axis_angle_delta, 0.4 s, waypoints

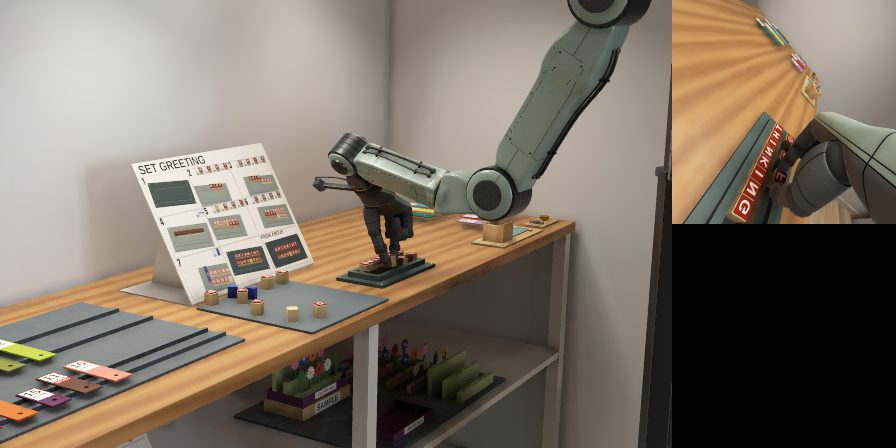R 411 -403 899, -15 10 -98, -61 -80 1, 6, tips 20 38 148, 21 73 150, 9 53 78, -13 51 70. Base. Camera 586 1801 1419, -3 -98 -20, -100 2 1

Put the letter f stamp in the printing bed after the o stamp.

position: -0.5 0.4 -1.1; rotation: -0.57 -0.82 0.00 9.6; gripper: 0.0; thumb: 0.0 0.3 0.0; index: 0.1 -0.4 -0.1; middle: 0.0 0.0 0.0; ring: 0.0 -0.1 0.1
base: 0.0 0.0 0.0
